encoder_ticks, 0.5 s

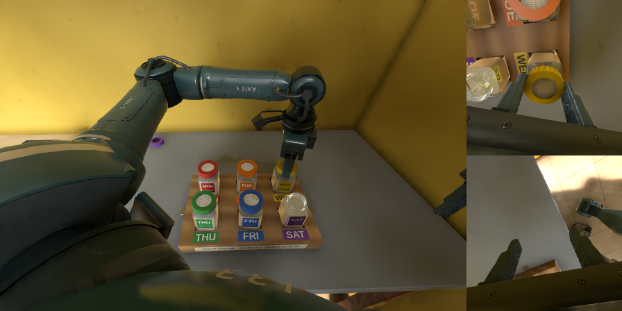R joints 113 39 -102 106 -72 88 128, 429 -145 168, 0 -1 -100, -89 -45 0, 70. L joints 97 43 -90 108 -85 91 -2, 439 157 119, 2 -2 -100, 92 39 1, 51. Torso joints 288. Base. Head 40 41. Camera 94 54 444, 58 48 -66, 64 -77 0
3338,2488,887,3253,1231,3052,3503,70,3146,2534,1024,3271,1084,3084,2021,51,288,0,0,2048,2503,2516

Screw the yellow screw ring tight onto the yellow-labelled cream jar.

3338,2488,887,3252,1231,3052,3503,70,3126,2526,1044,3251,1093,3108,1293,41,288,0,0,2048,2503,2516
